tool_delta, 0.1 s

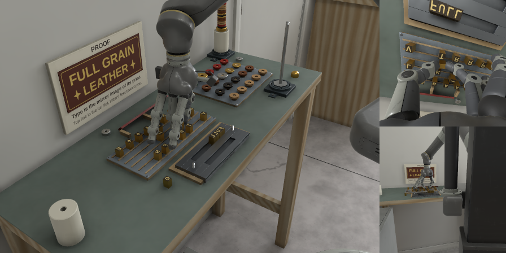R -43 588 877, -1 100 -3, -40 -3 -92, 11, tips 0 -19 175, 30 113 165, 0 15 178, -30 113 166. Base. Camera 631, -2 57 82, 100 3 0

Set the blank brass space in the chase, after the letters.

R500501485500500500489t500510496i500492505m500485494r500492505
